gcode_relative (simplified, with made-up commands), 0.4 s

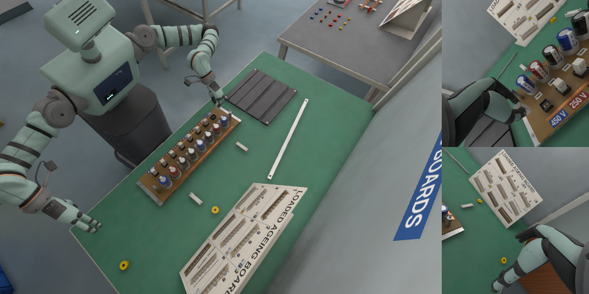R 501 -421 230, 0 0 -100, 100 0 0, 81, tips 13 -10 103, 18 89 104, 3 90 105. L 528 201 92, 0 1 -100, -99 12 0, 2, tips 13 -28 104, 14 -48 105, 6 -37 54. Base. Camera 892 -281 832, -28 37 -89, 84 55 -3

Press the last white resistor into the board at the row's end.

T1 G91 G1 X0.3 Y-0.4 Z-0.3
T2 G91 G1 X-6.3 Y-27.8 Z-10.3 A0.0 B0.0 C0.0 S0.0
